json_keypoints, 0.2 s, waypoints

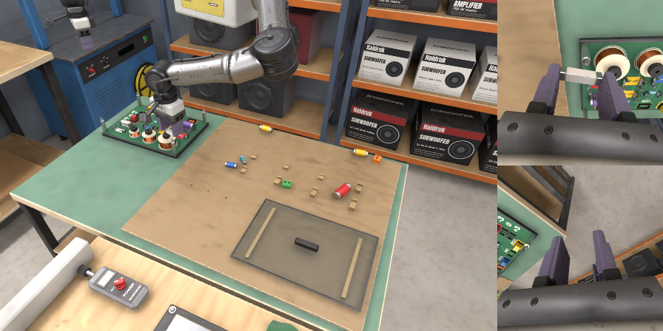R 360 -360 228, 0 0 -100, -38 -93 0, 32. L 464 189 125, 0 1 -100, 0 -100 -1, 47. Base. Camera 1029 918 744, -60 -46 -66, -60 80 0
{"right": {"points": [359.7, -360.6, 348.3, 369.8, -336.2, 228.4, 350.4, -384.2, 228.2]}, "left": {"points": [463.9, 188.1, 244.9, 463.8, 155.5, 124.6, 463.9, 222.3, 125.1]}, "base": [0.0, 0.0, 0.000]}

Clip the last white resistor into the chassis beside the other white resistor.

{"right": {"points": [359.5, -360.8, 348.3, 369.7, -336.3, 228.5, 350.2, -384.3, 228.2]}, "left": {"points": [472.0, 72.4, 245.0, 474.3, 44.4, 124.9, 469.7, 101.0, 125.1]}, "base": [0.0, -0.2, 0.000]}
